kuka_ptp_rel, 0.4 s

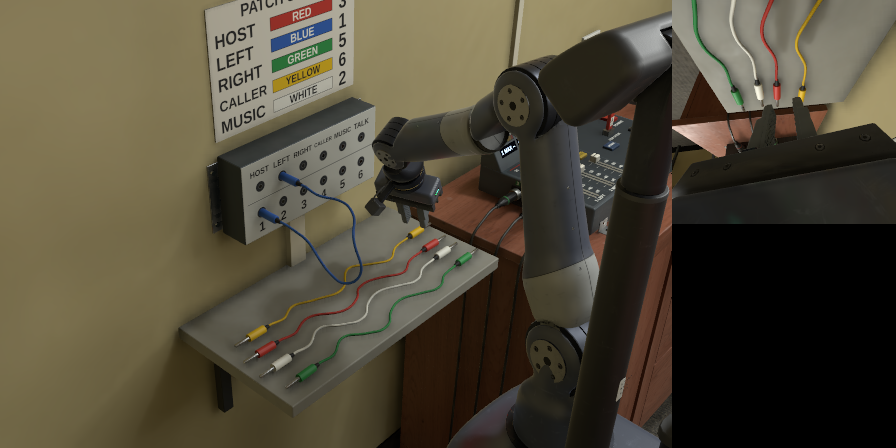R joints 7 25 93 -29 53 79, 501 -140 94, 15 -41 -90, 94 34 0, 25. Torso joints 402. Camera -412 912 953, 62 -58 -53, -68 -73 0

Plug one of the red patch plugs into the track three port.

PTP_REL {A1 4.07, A2 8.33, A3 -3.39, A4 -2.18, A5 0.26, A6 12.94}
